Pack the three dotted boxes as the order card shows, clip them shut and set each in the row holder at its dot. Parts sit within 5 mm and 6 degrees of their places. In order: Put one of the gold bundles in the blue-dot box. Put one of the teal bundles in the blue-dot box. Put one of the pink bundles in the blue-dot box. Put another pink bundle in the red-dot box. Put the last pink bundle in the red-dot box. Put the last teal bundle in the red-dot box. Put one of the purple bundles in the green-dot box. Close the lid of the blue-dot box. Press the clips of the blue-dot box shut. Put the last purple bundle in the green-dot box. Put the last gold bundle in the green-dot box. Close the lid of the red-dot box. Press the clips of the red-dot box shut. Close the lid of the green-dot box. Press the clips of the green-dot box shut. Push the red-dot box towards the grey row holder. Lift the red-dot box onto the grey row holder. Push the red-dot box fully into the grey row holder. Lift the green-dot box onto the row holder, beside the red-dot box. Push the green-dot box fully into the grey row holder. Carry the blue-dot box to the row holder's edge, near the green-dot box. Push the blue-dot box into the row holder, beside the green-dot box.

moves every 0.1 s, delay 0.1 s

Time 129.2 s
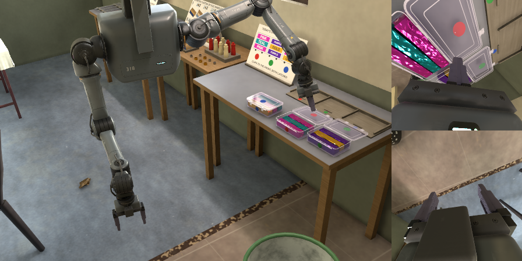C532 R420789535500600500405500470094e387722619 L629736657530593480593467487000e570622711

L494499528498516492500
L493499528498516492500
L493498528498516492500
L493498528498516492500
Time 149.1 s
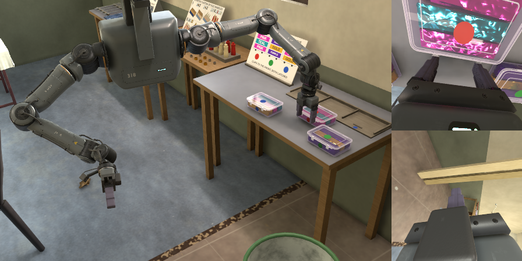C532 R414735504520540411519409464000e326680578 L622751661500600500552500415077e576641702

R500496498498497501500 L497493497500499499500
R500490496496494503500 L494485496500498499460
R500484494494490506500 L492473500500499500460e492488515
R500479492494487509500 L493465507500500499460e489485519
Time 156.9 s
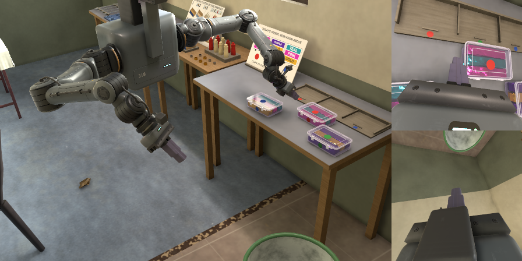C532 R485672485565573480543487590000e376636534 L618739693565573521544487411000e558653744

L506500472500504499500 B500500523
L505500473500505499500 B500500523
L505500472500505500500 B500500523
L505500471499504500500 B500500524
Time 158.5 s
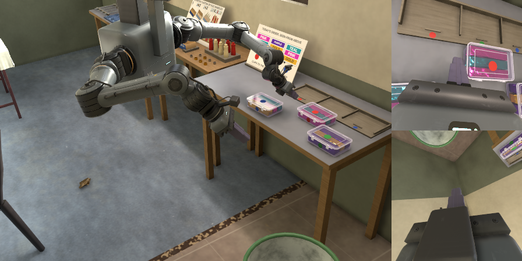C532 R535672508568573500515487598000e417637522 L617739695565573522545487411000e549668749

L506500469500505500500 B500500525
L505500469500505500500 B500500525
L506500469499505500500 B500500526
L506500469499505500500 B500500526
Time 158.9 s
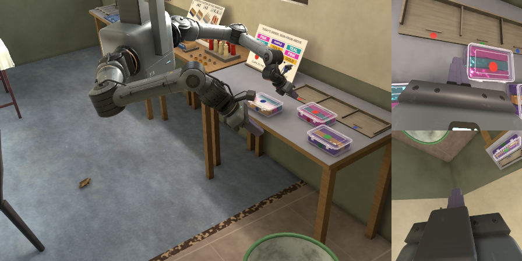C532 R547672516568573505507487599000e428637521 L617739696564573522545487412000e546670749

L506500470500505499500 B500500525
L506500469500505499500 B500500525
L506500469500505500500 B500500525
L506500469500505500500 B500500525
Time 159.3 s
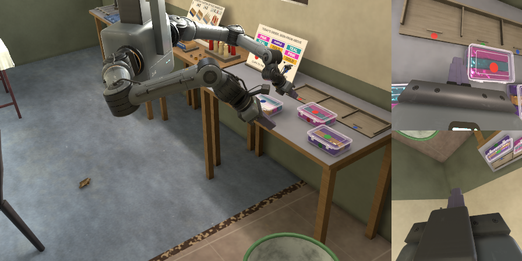C532 R558672526567573510499487599000e439637521 L617739696565573522546486412000e542672749

L506500470500505500500e509498480 B500500525
L506499470500505500500 B500500525
L506499470500505500500 B500500525
L506501470500505500500 B500500525
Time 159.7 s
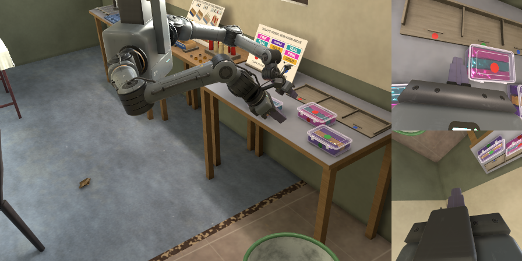C532 R568672536566573515492487599000e450637522 L617739697565573522546487412000e539672748

L506501470500505500500 B500500525
L506500470500505500500 B500500524
L506499470500504500500 B500500524
L506499471500504500500 B500500524
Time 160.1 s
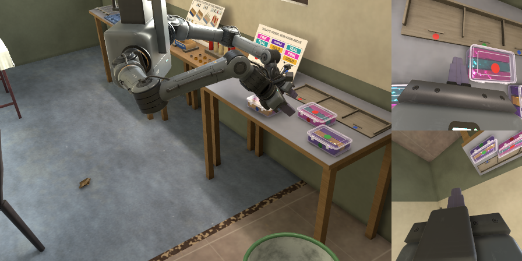C532 R578672546565573520484487598000e461637524 L617739698565573523546487412000e536673748

L506500471500505500500 B500500524
L506500471500505500500 B500500524
L506500471500505500500 B500500523
L506500472499504500500 B500500523
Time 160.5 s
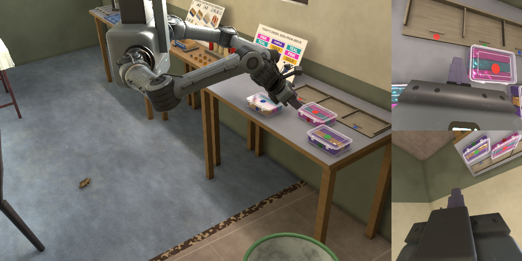C532 R586672557563573525477487596000e471637526 L617739698564573523546487412000e532673746

L506500472499504500500 B500500523
L506500473500505500500 B500500523
L506499473500505499500 B500500522
L505500473500504499500 B500500522
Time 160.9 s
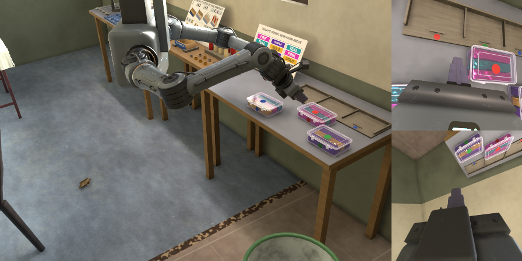C532 R593672568561573530470487595000e481637529 L617739699564573523547486413000e529673745

L505501474500504500500 B500500522
L505500474500504500500 B500500522
L506499474500504500500 B500500521
L506500474500504500500 B500500520
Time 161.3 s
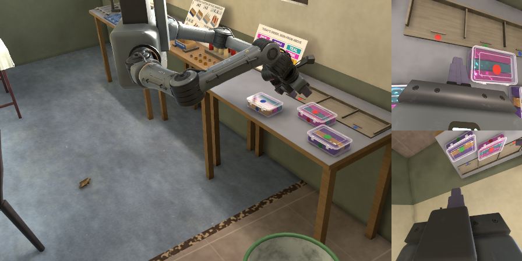C532 R599672579559573534464487592000e490637532 L617739699565573523547486413000e525673744

L505500475500504500500 B500500520
L505500476500504500500 B500500520
L506500477500504500500 B500500520
L505500476500504500500 B500500520
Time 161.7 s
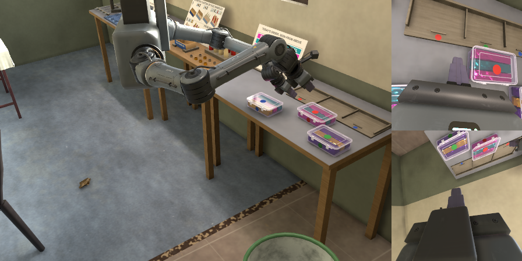C532 R604672589557573537458487590000e498637536 L617739700564573523547486413000e522672741

L505499477500504500500 B500500519
L505500478500503500500 B500500518
L505500478500503500500 B500500518
L505500478500504500500 B500500518
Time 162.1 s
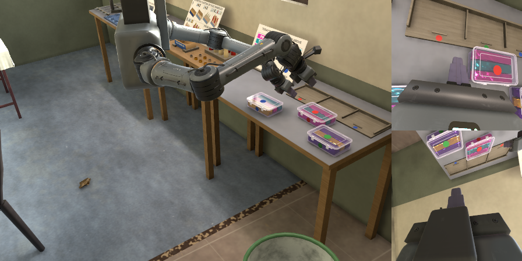C532 R608672600555573541453487587000e505637540 L617739700564573524547487413000e519672739

L505500480500504500500 B500500517
L504500480500503500500 B500500516
L504500480500503500500 B500500516
L504500481500503500500 B500500516
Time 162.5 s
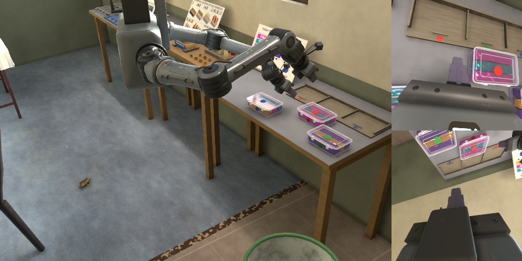C532 R611672609552573543448487585000e512637544 L616739701564573524547487413000e517671736

L504500482500503500500 B500500515
L504500483500503500500 B500500515
L504500483 B500500514
L504499483500502499500 B500500514
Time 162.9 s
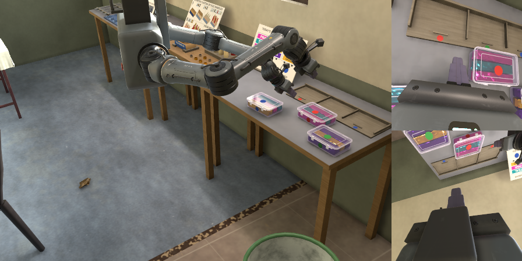C532 R614672617550573546444487582000e517637548 L616739701564573524548487413000e514671734

L504499483500503499500 B500500513
L504500485500503500500 B500500512
L504500487500502500500 B500500512
L503500486500502500500 B500500512
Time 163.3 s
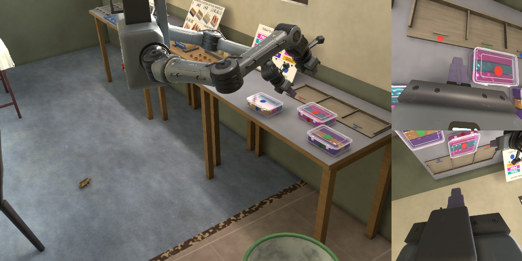C532 R616672625548573548441487580000e522637551 L616739701564573524548487413000e512671731

L503500486500502500500 B500500511
L503500487500502500500 B500500510
L503500488500502500500 B500500510
L503500489500502500500 B500500509
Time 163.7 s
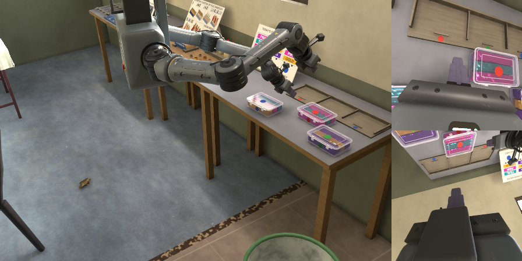C532 R617672631547573549438487578000e526637554 L616739701564573524548487413000e510670728

L502500490500502500500 B500500509
L502500490 B500500508
L502500491500501500500 B500500508
L502500491500502500500 B500500507
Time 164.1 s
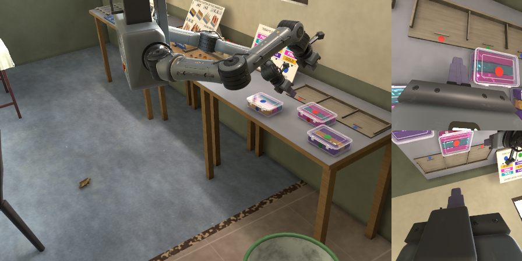C532 R618672636545573551436487576000e529637557 L616739702564573525548487413000e508670726

L502500493 B500500506
L502500494500501500500 B500500505
L502500494 B500500505
L501500494500501500500 B500500505
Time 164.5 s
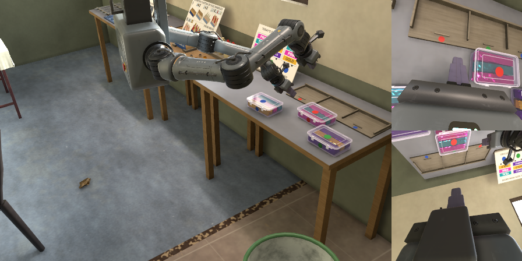C532 R618672639544573552435487575000e531637558 L616739702564573524548487413000e507670724

L501500495 B500500504
L501500496500501500500 B500500503
B500500503
L500500498
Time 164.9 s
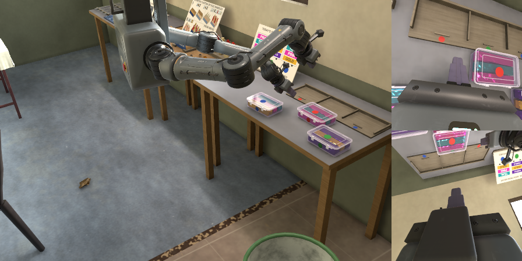C532 R619672642544573552434487574000e532637560 L616739702564573524548487413000e506670723

L500500498 B500500501
L501500498
hold
L500500500
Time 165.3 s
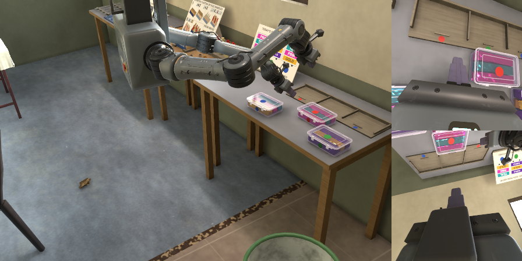C532 R619672642544573552434487574000e533637560 L616739702564573524548487413000e506670722

hold
hold
L500500500
R500501500
R500503500e500503500 Le500501502
